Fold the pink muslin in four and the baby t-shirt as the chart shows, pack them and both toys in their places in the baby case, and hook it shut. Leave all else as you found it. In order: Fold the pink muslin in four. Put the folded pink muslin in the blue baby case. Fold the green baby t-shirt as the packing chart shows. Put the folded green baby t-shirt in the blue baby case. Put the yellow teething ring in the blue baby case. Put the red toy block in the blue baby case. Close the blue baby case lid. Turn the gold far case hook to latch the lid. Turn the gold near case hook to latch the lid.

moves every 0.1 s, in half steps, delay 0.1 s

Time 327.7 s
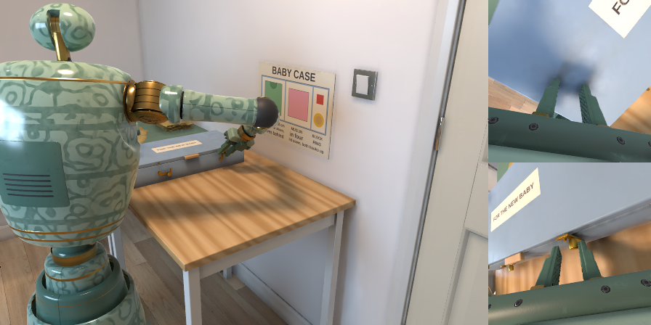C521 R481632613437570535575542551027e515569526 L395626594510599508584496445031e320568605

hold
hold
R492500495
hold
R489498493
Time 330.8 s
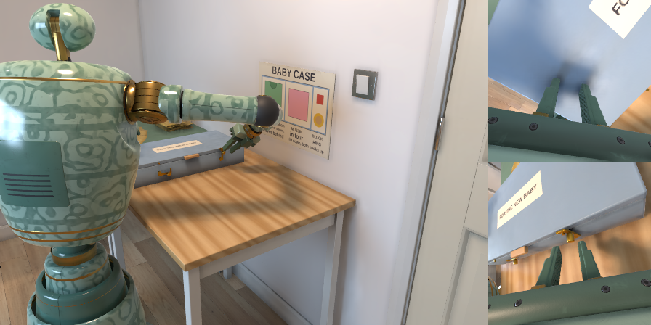C521 R486628611436569534574544552026e515568525 L395626594510599508584496445031e319568605

R488502485495500504500
R479504476494500506500
R468504471494498506500
R459504464492498507500
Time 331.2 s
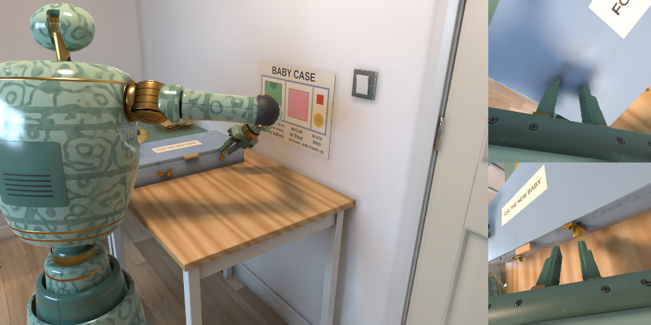C521 R483628607434568532572547550026e515567523 L395626594510599508584496445031e319568605

R451504458493498509500
R446506456493498509500
R443506455491500510500
R444506456491500510500
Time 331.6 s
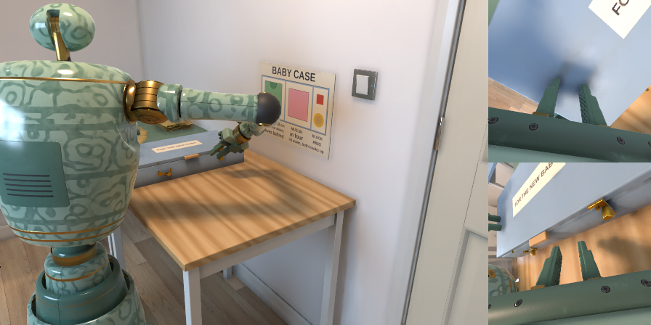C521 R472629599429565527569554548026e516565519 L395626594510599508584496445031e319568605

R445508458493498509500
R448508461494498506500
R454506466494498506500
R458506471494500506500
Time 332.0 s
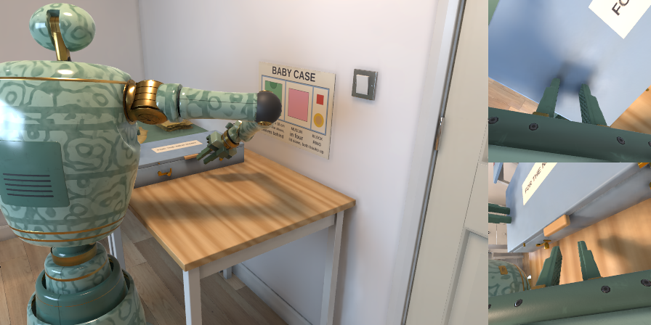C521 R461631590426563524566560546026e516563516 L395626594510599508584496445031e319568605

R460510476496500506500
R458512477496500506500
R455512480496500506500
R455512480496500506500
